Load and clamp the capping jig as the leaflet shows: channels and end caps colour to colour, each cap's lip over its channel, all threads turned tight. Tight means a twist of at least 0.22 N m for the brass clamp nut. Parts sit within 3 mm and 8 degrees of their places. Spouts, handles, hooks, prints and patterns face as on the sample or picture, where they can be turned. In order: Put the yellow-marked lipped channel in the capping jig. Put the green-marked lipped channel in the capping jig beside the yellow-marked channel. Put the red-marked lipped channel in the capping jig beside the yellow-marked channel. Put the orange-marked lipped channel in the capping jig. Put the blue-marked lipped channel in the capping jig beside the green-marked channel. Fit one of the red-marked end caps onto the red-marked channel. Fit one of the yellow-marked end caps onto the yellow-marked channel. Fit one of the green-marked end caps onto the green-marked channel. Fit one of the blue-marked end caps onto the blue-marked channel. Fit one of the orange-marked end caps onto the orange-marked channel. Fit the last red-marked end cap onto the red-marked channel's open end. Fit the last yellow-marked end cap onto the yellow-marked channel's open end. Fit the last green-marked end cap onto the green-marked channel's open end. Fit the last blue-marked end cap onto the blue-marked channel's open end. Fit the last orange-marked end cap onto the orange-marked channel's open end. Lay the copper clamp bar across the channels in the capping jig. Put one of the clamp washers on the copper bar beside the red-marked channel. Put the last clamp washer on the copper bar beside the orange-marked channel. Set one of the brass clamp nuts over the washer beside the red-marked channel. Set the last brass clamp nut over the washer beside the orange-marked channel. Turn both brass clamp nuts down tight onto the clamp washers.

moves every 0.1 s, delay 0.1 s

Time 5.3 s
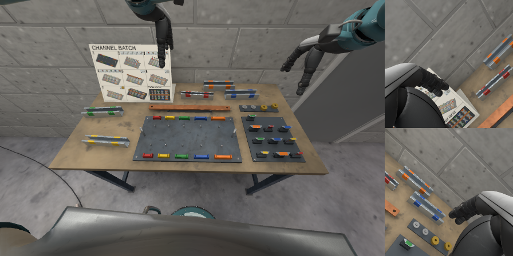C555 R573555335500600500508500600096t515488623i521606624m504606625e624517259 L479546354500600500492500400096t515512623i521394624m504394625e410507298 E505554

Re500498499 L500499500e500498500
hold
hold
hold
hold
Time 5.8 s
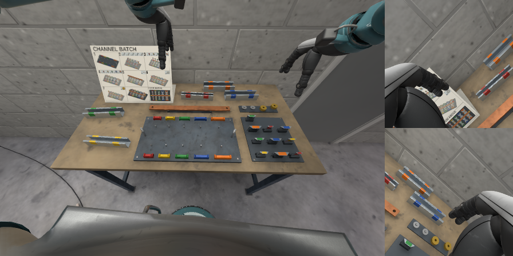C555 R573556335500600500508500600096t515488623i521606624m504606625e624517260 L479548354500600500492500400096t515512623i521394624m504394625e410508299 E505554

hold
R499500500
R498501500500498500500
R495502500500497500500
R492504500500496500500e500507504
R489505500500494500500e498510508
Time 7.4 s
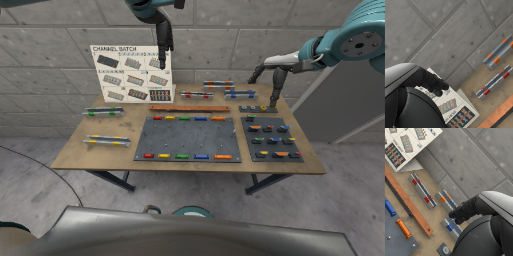C555 R554566333495600500470498595096t515488623i521606624m504606625e621536268 L479548354500600500492500400096t515512623i521394624m504394625e410508298 E505554

R486510495502491505500e496534501
R490510496503492506500e496535497
R494510496504493506500e496537493
R498510496504494506500e496537490
R502511496503496506500e496537487
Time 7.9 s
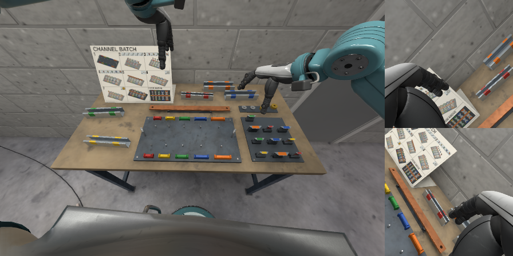C555 R548571331485599505457489590096t515488623i521606624m504606625e619554268 L479548354500600500492500400096t515512623i521394624m504394625e410508298 E505554

R507512496503497505500e495536484
R513513496503499504500e495535480
R517515495504501504500e495534477
R521517495503503503500e496533473
R525518494503504502500e495529471
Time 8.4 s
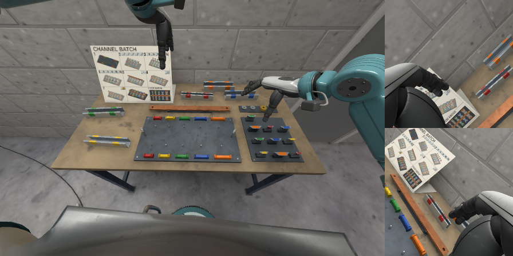C555 R554578329476597510456480588096t515488623i521606624m504606625e617572259 L479548354500600500492500400096t515512623i521394624m504394625e410508298 E505554

R528518492502505501500e495526469
R531520490501506500500e495523468
R533521488501507498500e495520467
R534521486500507497500e495516466
R535520484500507496500e496513467
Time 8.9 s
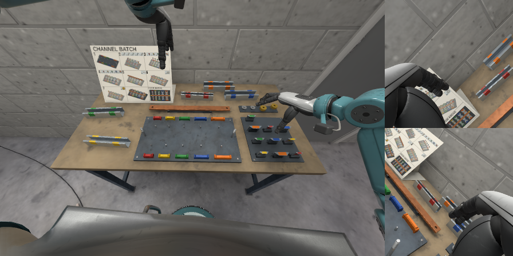C555 R569588324478596516466477591096t515488623i521606624m504606625e614585242 L479548354500600500492500400096t515512623i521394624m504394625e410508298 E505554

R535519483499507496500e496510468
R534518482499507495500e496507470
R532516482498507495500e497504471
R529515481498506495500e497503474
R527513482498505494500e497501476
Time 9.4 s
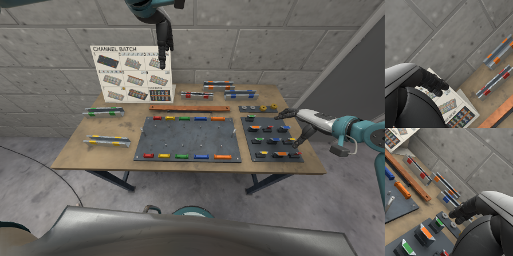C555 R587597315487598517476480595096t515488623i521606624m504606625e612590225 L479548354500600500492500400096t515512623i521394624m504394625e410508298 E505554

R524511483498505494500e498500479
R520508485498504495500e499499483
R516506487498503497500
R513504490499502497500
R509503493499502498500
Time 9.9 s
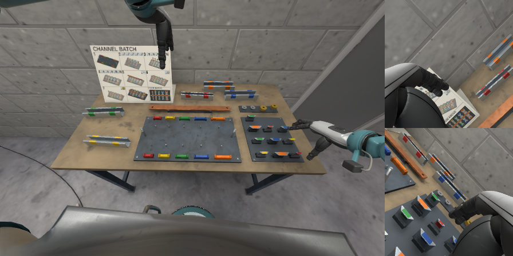C555 R599602307495599514481485597096t515488623i521606624m504606625e611591214 L479547354500600500492500400096t515512623i521394624m504394625e410508298 E505554

R504502497
R501501499
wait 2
Lt500499500i500501500m500501500
Lt500494501i500506501m500507500
Lt500489501i500511501m500512500
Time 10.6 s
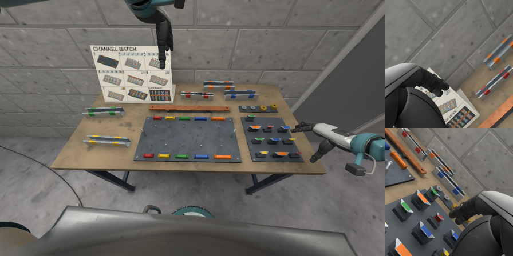C555 R601603306497599514482486597096t515488623i521606624m504606625e611590212 L479547354500600500492500400096t515512623i521395624m504394625e410508298 E505554

Lt500485501i500514501m500512500
Lt500487500i500512500m500512500
Lt500488500i500511500m500512500
Lt500494500i500510500m500512500
Lt500493500i500505500m500505500
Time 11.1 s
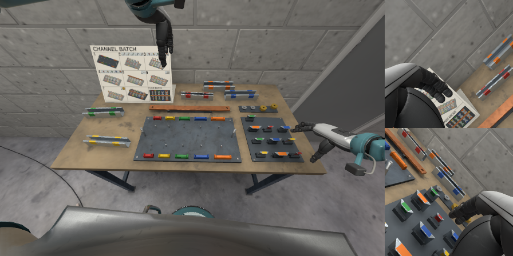C555 R601603306497599514482486597096t515488623i521606624m504606625e611590212 L479547354500600500492500400067t515494624i521412625m504411625e410508298 E505554

L500500500500501500500i500504500m500505500
L501501500t500492500i500503500m500501500
L503503499499502499500t499500500i500501500m500502500
L505506497499503499500t500495500i500504500m500502500e499508503
L507508496498505498500t500501500i500500499m500501500e499513505
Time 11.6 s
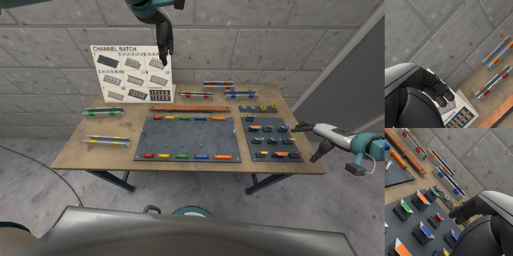C555 R601603306497599514482486597096t515488623i521606624m504606625e611590212 L479548354501600499490499400051t515485624i521420626m504418625e410508299 E505554

L509510495498506498500i500500499e498518506
L510511495498507497500i500498500e497521506
L511513494497508496500e497524507
L510514493497509495500e497528506
L510514493497509494500e496531505
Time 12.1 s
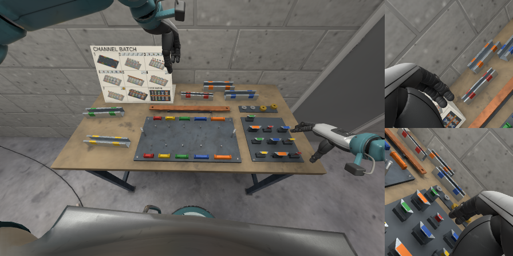C555 R601603306497599514482486597096t515488623i521606624m504606625e611590212 L484553351505600495479497402052t515486624i521419625m504420625e409517302 E505554

L508514493498509494500e496535504
L506515493498508493500e495538502
L503516494498508492500e495541500
L499515496498507492500e494542497
L495516497499506492500e494543494
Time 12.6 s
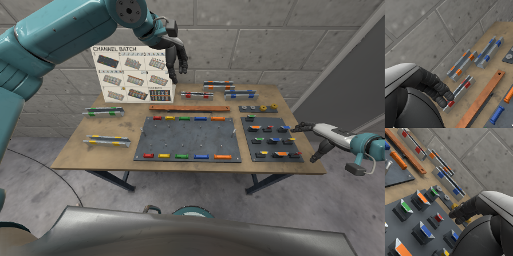C555 R601603306497599514482486597096t515488623i521606624m504606625e611590212 L488561347516598490464496407052t515486624i521419625m504420625e407536303 E505554

L490517499500504492500e493544490
L485518501500502492500e491545485
L480520501500501492500e491545482
L474521502501499493500e490544478
L468523502502497495500e490542474
